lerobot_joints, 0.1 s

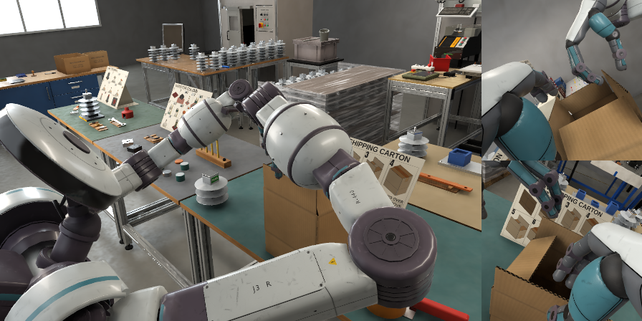R joints 144 39 -80 111 77 -89 78, 718 -31 337, 1 14 -99, 100 -5 0, 36, tips 21 30 153, 34 86 155, 9 87 154. L joints 114 35 -46 72 124 -80 -51, 840 104 334, 1 -53 -85, 0 85 -53, 119, tips 21 24 146, 30 -140 147, 6 -141 148. Torso joints 290. Base. Camera 26 -706 796, 57 72 -41, 77 -64 -5
{"right_j1.pos": 144.5, "right_j2.pos": 38.8, "right_j3.pos": -79.8, "right_j4.pos": 111.3, "right_j5.pos": 77.3, "right_j6.pos": -89.0, "right_j7.pos": 77.9, "right_grip.pos": 31, "right_thumb_x.pos": 21.4, "right_thumb_y.pos": 29.6, "right_thumb_z.pos": 153.3, "right_index_x.pos": 33.7, "right_index_y.pos": 85.8, "right_index_z.pos": 154.7, "right_middle_x.pos": 9.2, "right_middle_y.pos": 86.8, "right_middle_z.pos": 154.5, "left_j1.pos": 114.4, "left_j2.pos": 34.7, "left_j3.pos": -45.6, "left_j4.pos": 72.0, "left_j5.pos": 123.9, "left_j6.pos": -79.9, "left_j7.pos": -50.5, "left_grip.pos": 100, "left_thumb_x.pos": 21.2, "left_thumb_y.pos": 24.3, "left_thumb_z.pos": 146.1, "left_index_x.pos": 30.3, "left_index_y.pos": -140.4, "left_index_z.pos": 147.1, "left_middle_x.pos": 5.9, "left_middle_y.pos": -141.1, "left_middle_z.pos": 148.0, "t1.pos": 289.8, "forward.pos": 0.0, "left.pos": 0.0, "turn_left.pos": 0.0}

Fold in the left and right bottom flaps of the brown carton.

{"right_j1.pos": 143.1, "right_j2.pos": 39.5, "right_j3.pos": -81.4, "right_j4.pos": 113.1, "right_j5.pos": 75.3, "right_j6.pos": -87.2, "right_j7.pos": 79.2, "right_grip.pos": 30, "right_thumb_x.pos": 21.4, "right_thumb_y.pos": 29.4, "right_thumb_z.pos": 153.3, "right_index_x.pos": 33.7, "right_index_y.pos": 85.7, "right_index_z.pos": 154.7, "right_middle_x.pos": 8.9, "right_middle_y.pos": 87.1, "right_middle_z.pos": 154.4, "left_j1.pos": 114.4, "left_j2.pos": 34.6, "left_j3.pos": -45.6, "left_j4.pos": 72.0, "left_j5.pos": 123.9, "left_j6.pos": -79.9, "left_j7.pos": -50.5, "left_grip.pos": 100, "left_thumb_x.pos": 21.3, "left_thumb_y.pos": 24.3, "left_thumb_z.pos": 146.1, "left_index_x.pos": 30.2, "left_index_y.pos": -140.8, "left_index_z.pos": 147.4, "left_middle_x.pos": 5.9, "left_middle_y.pos": -141.1, "left_middle_z.pos": 148.0, "t1.pos": 289.4, "forward.pos": 0.1, "left.pos": -0.1, "turn_left.pos": 0.0}
